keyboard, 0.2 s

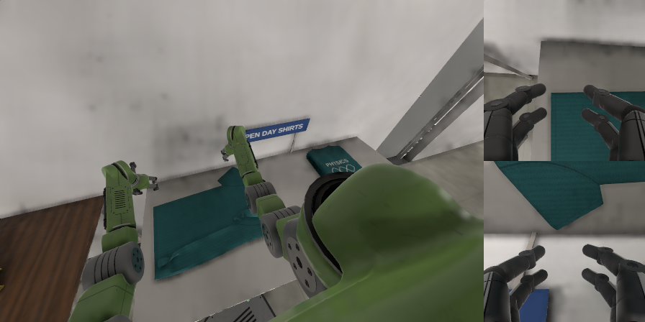R -59 666 687, -14 91 40, -94 0 -34, 48, tips 18 -32 146, 18 32 147, -18 32 147, -18 -32 147. L -468 665 460, -14 91 40, 94 0 33, 48, tips 18 32 147, 18 -32 147, -18 -32 147, -18 32 146. Base. Head -34 46. Camera 1661, 0 72 69, 100 0 0

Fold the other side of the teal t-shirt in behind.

R> f22 s1 L> a1 f22
